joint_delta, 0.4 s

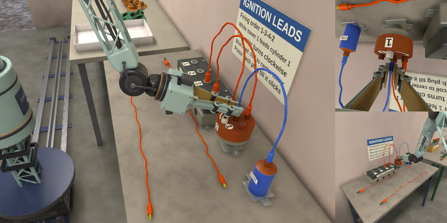R joints 38 50 108 -28 -50 11, 923 -546 172, 91 -25 -33, 27 96 0, 14. Torso joints 150. Camera 539 -1132 712, 20 74 -64, 97 -26 0

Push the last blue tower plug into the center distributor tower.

R500519496505488491486
